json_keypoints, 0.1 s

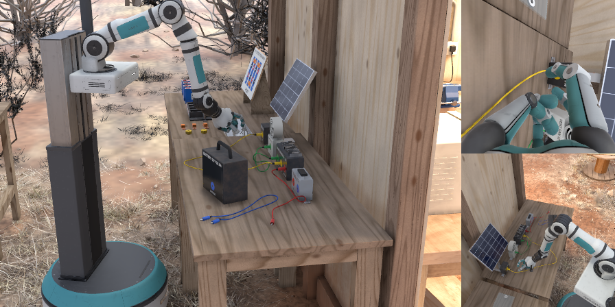R 627 195 81, 48 58 -66, 86 -45 24, 46, tips 0 32 90, 33 -11 147, 20 28 147, -16 22 108, 18 6 106. Base. Camera 1047 -2422 897, -16 93 -33, 99 16 -1
{"arm": {"points": [568.6, 125.7, 159.6, 598.0, 209.7, 72.6, 655.1, 180.1, 88.5], "thumb": [0.0, 31.6, 90.1], "index": [32.8, -10.9, 146.7], "middle": [20.2, 28.2, 147.0], "ring": [-16.1, 21.7, 107.9], "little": [18.2, 5.7, 106.2]}, "base": [0.0, 0.0, 0.000]}

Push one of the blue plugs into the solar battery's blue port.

{"arm": {"points": [570.3, 109.7, 153.2, 589.4, 200.7, 70.8, 648.0, 181.6, 88.2], "thumb": [0.0, 27.9, 100.7], "index": [33.4, -11.2, 146.4], "middle": [20.3, 28.4, 147.0], "ring": [-16.1, 21.8, 107.9], "little": [23.4, 7.9, 91.2]}}
